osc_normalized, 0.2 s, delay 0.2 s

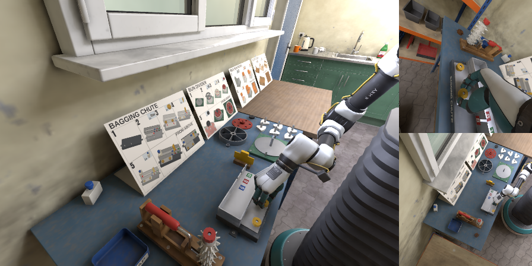R 347 -332 48, 0 0 -100, 96 -29 0, 22, tips 18 29 124, 25 67 126, 7 67 126, -10 43 56, -22 42 51. Base. Camera 798 -217 586, -59 -59 -55, -73 69 4

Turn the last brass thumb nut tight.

[-0.004, -0.006, -0.001, 0.009, -0.001, 0.530, 0.25, -0.008, -0.013, -0.001, -0.006, -0.004, -0.001, 0.000, 0.000, 0.000, 0.000, -0.009, 0.034, 0.006, -0.008, 0.026, 0.000, 0.000, 0.000]
